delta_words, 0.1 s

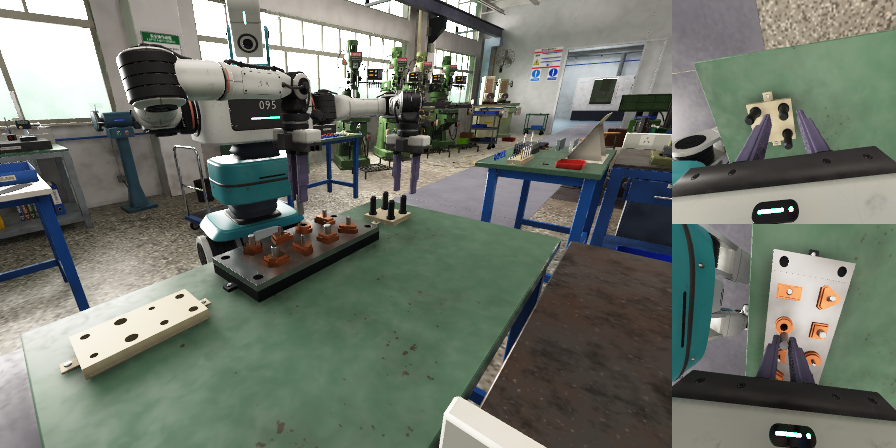R -99 224 779, -1 100 -1, 73 0 -68, 17. L 216 264 986, 0 100 0, 73 0 -68, 48. Base. Camera 1184, -1 36 93, 100 2 0

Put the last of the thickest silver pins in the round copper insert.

R right 6 down 14 away 8 tipright 1 close 16 L right 0
